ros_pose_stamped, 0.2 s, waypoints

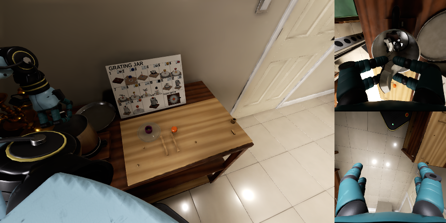R 365 -298 491, 0 0 -100, 48 88 0, 112, tips 19 -66 131, 19 66 131, -19 66 131, -19 -66 131. L 159 509 240, -8 -18 -98, 67 72 -19, 6, tips 19 12 109, 19 -11 108, -19 -11 108, -19 11 108. Base. Head 33 49. Camera 117 43 627, 55 36 -75, 54 -84 0
right_pose: {position: {x: 0.3651, y: -0.2976, z: 0.4912}, orientation: {x: 0.248, y: 0.969, z: -0.001, w: 0.002}}
right_gripper: {position: 0.1117}
right_thumb: {thumb_x: 0.0186, thumb_y: -0.0659, thumb_z: 0.1312}
right_index: {index_x: 0.0186, index_y: 0.0657, index_z: 0.1312}
right_middle: {middle_x: -0.0186, middle_y: 0.0658, middle_z: 0.1312}
right_ring: {ring_x: -0.0186, ring_y: -0.0657, ring_z: 0.1312}
left_pose: {position: {x: 0.1594, y: 0.5092, z: 0.2397}, orientation: {x: -0.359, y: -0.928, z: 0.099, w: 0.004}}
left_gripper: {position: 0.0065}
left_thumb: {thumb_x: 0.0186, thumb_y: 0.0116, thumb_z: 0.1086}
left_index: {index_x: 0.0186, index_y: -0.0111, index_z: 0.1085}
left_middle: {middle_x: -0.0186, middle_y: -0.0111, middle_z: 0.1084}
left_ring: {ring_x: -0.0186, ring_y: 0.0114, ring_z: 0.1082}
base: {forward: 0.0000, left: 0.0000, turn_left: 0.000}
head: {pan: 0.573, tilt: 0.851}

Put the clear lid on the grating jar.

right_pose: {position: {x: 0.3650, y: -0.2978, z: 0.4913}, orientation: {x: 0.248, y: 0.969, z: -0.001, w: 0.002}}
right_middle: {middle_x: -0.0186, middle_y: 0.0657, middle_z: 0.1312}
left_pose: {position: {x: 0.1575, y: 0.5073, z: 0.2283}, orientation: {x: -0.359, y: -0.928, z: 0.099, w: 0.004}}
left_gripper: {position: 0.0090}
left_thumb: {thumb_x: 0.0186, thumb_y: 0.0141, thumb_z: 0.1095}
left_index: {index_x: 0.0186, index_y: -0.0141, index_z: 0.1100}
left_middle: {middle_x: -0.0186, middle_y: -0.0141, middle_z: 0.1099}
left_ring: {ring_x: -0.0186, ring_y: 0.0144, ring_z: 0.1097}
base: {forward: 0.0000, left: 0.0001, turn_left: 0.000}
